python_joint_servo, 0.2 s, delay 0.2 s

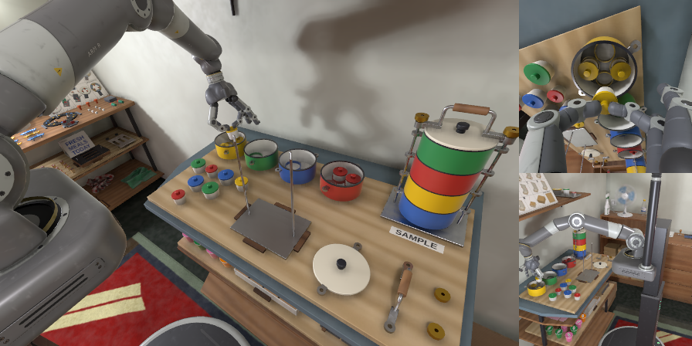R joints -22 66 4 56 -40 82 26, 701 226 138, -8 -25 -96, 95 -31 1, 9, tips 0 -18 157, 30 96 176, 0 14 159, -30 98 176. Torso joints 866. Base. Camera 115 -411 582, 58 52 -62, 60 -79 -11
arm.servo_j([-0.384, 1.153, 0.077, 0.970, -0.700, 1.436, 0.456])
arm.gripper.move(0.009)
arm.move_thumb(0.000, -0.018, 0.157)
arm.move_index(0.030, 0.096, 0.176)
arm.move_middle(0.000, 0.014, 0.159)
arm.move_ring(-0.030, 0.098, 0.176)
torso.move(0.866)
base.move(0.000, 0.000, 0.000)

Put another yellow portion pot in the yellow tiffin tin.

arm.servo_j([-0.384, 1.168, 0.075, 0.970, -0.694, 1.416, 0.476])
arm.gripper.move(0.000)
arm.move_thumb(0.000, -0.014, 0.156)
arm.move_index(0.030, 0.095, 0.176)
arm.move_middle(0.000, 0.006, 0.155)
